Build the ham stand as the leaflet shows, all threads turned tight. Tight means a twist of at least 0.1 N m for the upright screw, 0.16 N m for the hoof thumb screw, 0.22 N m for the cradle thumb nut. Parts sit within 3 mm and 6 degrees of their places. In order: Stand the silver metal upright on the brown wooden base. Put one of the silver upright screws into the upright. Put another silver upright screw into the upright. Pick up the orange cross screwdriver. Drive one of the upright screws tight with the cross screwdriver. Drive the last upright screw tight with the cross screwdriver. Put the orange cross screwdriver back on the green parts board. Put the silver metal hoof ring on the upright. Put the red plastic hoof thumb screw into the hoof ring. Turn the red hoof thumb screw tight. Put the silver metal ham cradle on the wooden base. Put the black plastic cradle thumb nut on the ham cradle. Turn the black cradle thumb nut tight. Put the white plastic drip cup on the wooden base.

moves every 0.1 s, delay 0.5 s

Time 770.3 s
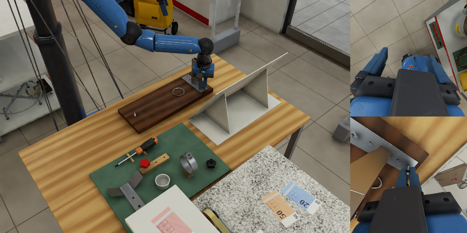C546 R534756543500600501599500487010e455684550 L490725675525597503501503400094e402700664

R500503500
R499502500
R500499500
R499499500
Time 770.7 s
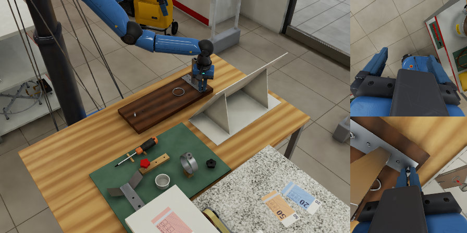C546 R534758543500600501599500487010e456684550 L490725675525597503501503400094e402700664

hold
hold
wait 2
R499499500500500500514
hold
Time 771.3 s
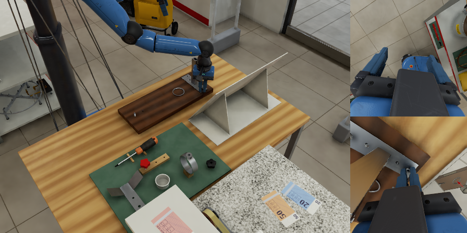C546 R534759543500600501599500487010e456683550 L490725675525597503501503400094e402700664

hold
hold
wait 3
R499493499
R497485496500501500532
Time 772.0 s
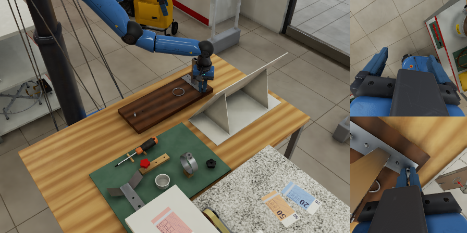C546 R534759543500600501599500487018e456684550 L490725675525597503501503400094e402700664

R489481486499509500500
R480481474499520500500
R475486468499532500500
R474491466499542501500
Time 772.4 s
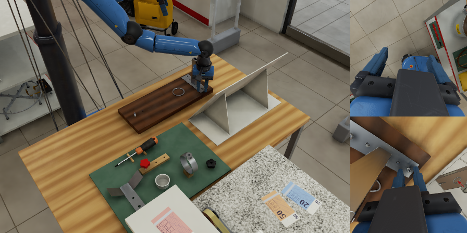C546 R533758543500600501599500487024e455684550 L490725675525597503501503400094e402700664

R474494466499546502500
R475496467499547502500
R475498468499547502500
R474498468499547502500
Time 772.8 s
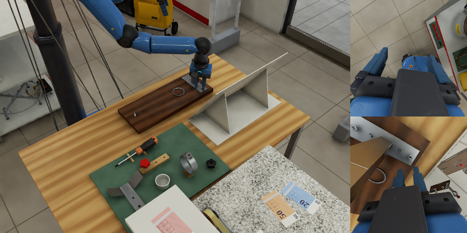C546 R527750535500600499594499466028e447689547 L490725675525597503501503400094e402700664

R474498468499546502500
R475498468500546502500
R475498468500546503500
R475498468501546503500
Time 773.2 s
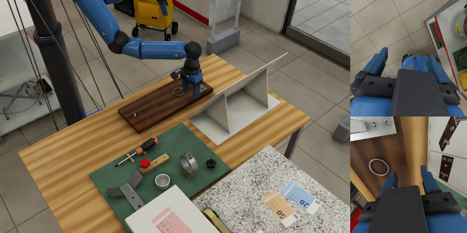C546 R516748520498600499549500413056e440692543 L490725675525597503501503400094e402700664

R475498469501546502500
R476498469501546501500
R476497469501546501500
R476497469502546502500
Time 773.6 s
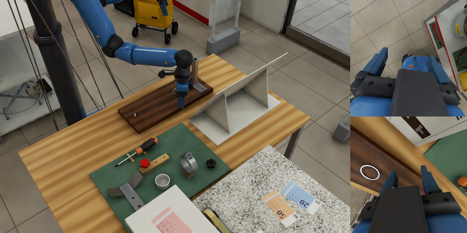C546 R504747506495600501479500402056e435693539 L490725675525597503501503400094e402700664

R476498469502546501500
R477498468501546501500
R477498469502546500500
R478499469502545500500
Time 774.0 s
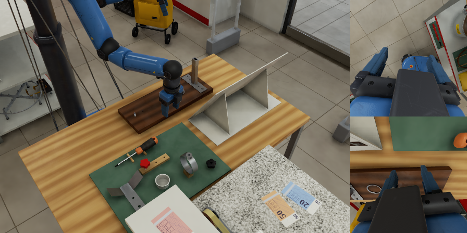C546 R493746492495600507420501440056e430694534 L490725675525597503501503400094e402700664

R477501468501545500500
R477502467501544499500
R477506469501535499500
R479509472500524499500
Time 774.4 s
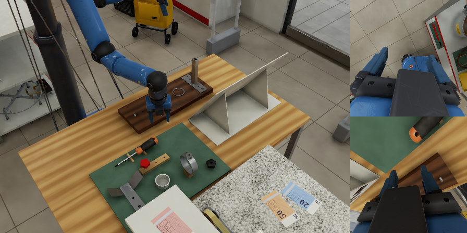C546 R482745478501599512400500508056e426694528 L490725675525597503501503400094e402700664

R485512480500514500500
R491514487
R496509494
R499503499
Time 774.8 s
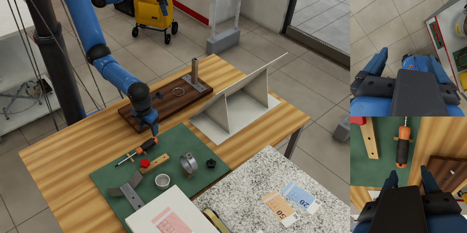C546 R471746464511599511427500569056e422693524 L490725675525597503501503400094e402700664

hold
hold
R500507499500501500500
R500516498
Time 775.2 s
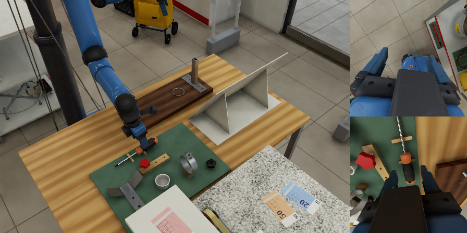C546 R465752456513599510441500580056e420692521 L490725675525597503501503400094e402700664

R500519498500501500500
R500517499
R500513500
R500509500
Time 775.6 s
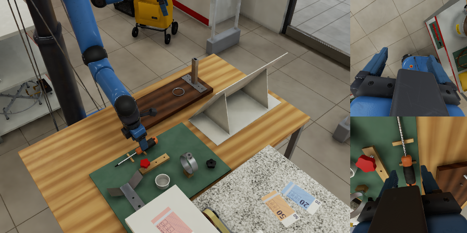C546 R465752456513599509440500580056e420692521 L490725675525597503501503400094e402700664

R500505500
hold
hold
R500499500500500500460
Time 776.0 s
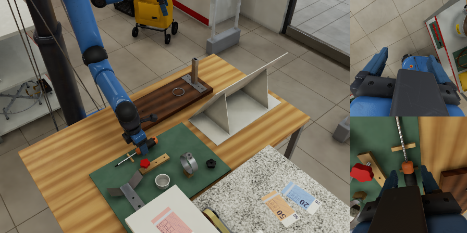C546 R465760455513599509441500581056e421692520 L490725675525597503501503400094e402700664

R500499500500500500460
R500500500500500500460
R499500500500500500460
R500500500500500500461
R500499500
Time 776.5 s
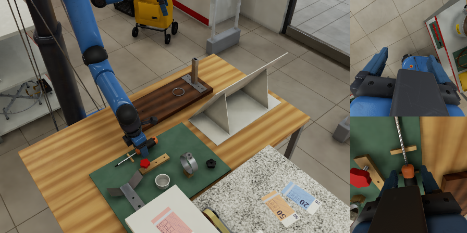C546 R465762455513599509441500581056e421692520 L490725675525597503501503400094e402700664

hold
hold
hold
hold
